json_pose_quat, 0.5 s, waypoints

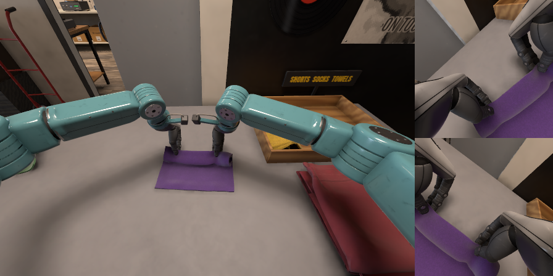R 575 -31 861, -28 12 -95, 95 -7 -29, 3, tips 13 32 125, 22 49 125, 1 51 126. L 580 110 860, -30 -7 -95, -95 6 30, 1, tips 17 -35 124, 21 -50 125, 4 -52 127. Base. Head 0 43. Camera 187 0 1282, 73 0 -68, 0 -100 0
{"right": {"position": [0.575, -0.031, 0.861], "rotation": [0.140, -0.729, -0.667, 0.066], "gripper": 0.003, "thumb": [0.013, 0.032, 0.125], "index": [0.022, 0.049, 0.125], "middle": [0.001, 0.051, 0.126]}, "left": {"position": [0.580, 0.110, 0.860], "rotation": [0.136, 0.680, -0.716, -0.080], "gripper": 0.001, "thumb": [0.017, -0.035, 0.124], "index": [0.021, -0.050, 0.125], "middle": [0.004, -0.052, 0.127]}, "base": [0.000, 0.000, 0.000], "head": [0.000, 0.749]}

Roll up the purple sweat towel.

{"right": {"position": [0.585, -0.031, 0.883], "rotation": [0.030, -0.731, -0.680, -0.034], "gripper": 0.000, "thumb": [0.019, 0.067, 0.109], "index": [0.018, 0.026, 0.113], "middle": [0.005, 0.038, 0.119]}, "left": {"position": [0.594, 0.110, 0.883], "rotation": [0.031, 0.684, -0.729, 0.031], "gripper": 0.000, "thumb": [0.020, -0.067, 0.109], "index": [0.019, -0.030, 0.115], "middle": [0.005, -0.037, 0.119]}}
